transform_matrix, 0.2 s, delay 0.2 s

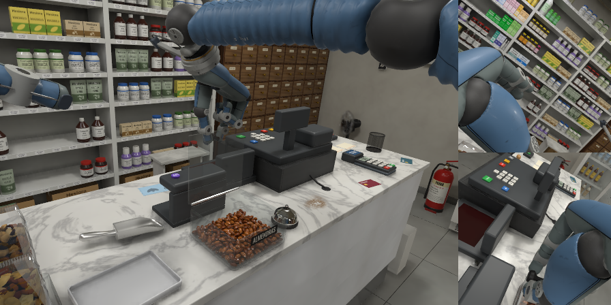R 919 -389 274, 10 2 -99, 0 -100 -2, 4, tips 26 54 197, 29 96 199, 11 71 101, -19 69 90. L 715 102 480, 45 -86 -25, -89 -41 -20, 154, tips 26 17 196, 37 -167 199, 7 -168 200, -22 -169 194. Camera 282 133 523, 69 -63 -34, -66 -75 7
right matrix: 0.995 0.003 0.102 0.919 0.001 -1.000 0.016 -0.389 0.102 -0.016 -0.995 0.274; gripper: 0.004; thumb: 0.026 0.054 0.197; index: 0.029 0.096 0.199; middle: 0.011 0.071 0.101; ring: -0.019 0.069 0.090
left matrix: -0.072 -0.889 0.452 0.715 -0.313 -0.410 -0.857 0.102 0.947 -0.203 -0.249 0.480; gripper: 0.154; thumb: 0.026 0.017 0.196; index: 0.037 -0.167 0.199; middle: 0.007 -0.168 0.200; ring: -0.022 -0.169 0.194

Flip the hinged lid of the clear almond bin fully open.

right matrix: 0.992 0.005 0.127 0.925 0.005 -1.000 0.002 -0.390 0.127 -0.001 -0.992 0.277; gripper: 0.000; thumb: 0.029 0.064 0.195; index: 0.031 0.086 0.196; middle: 0.011 0.072 0.101
left matrix: -0.074 -0.890 0.450 0.714 -0.312 -0.408 -0.858 0.102 0.947 -0.204 -0.247 0.480
